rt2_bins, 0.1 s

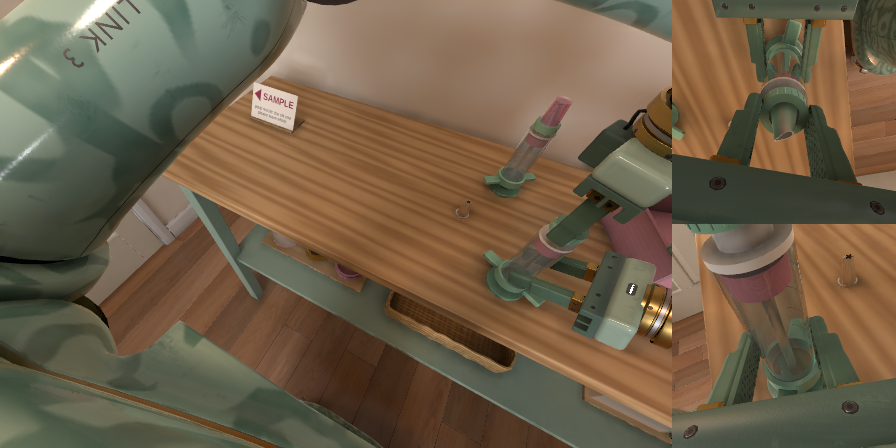R 478 -120 63, 24 89 -38, 97 -26 -1, 41. L 478 -118 166, 1 2 -100, -89 46 0, 35. Base. Head 29 54. Camera 177 35 436, 51 28 -81, 48 -88 0

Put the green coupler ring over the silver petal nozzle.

0 128 128 128 128 128 128 184 128 128 128 127 130 94 198 128 128 128 128 128
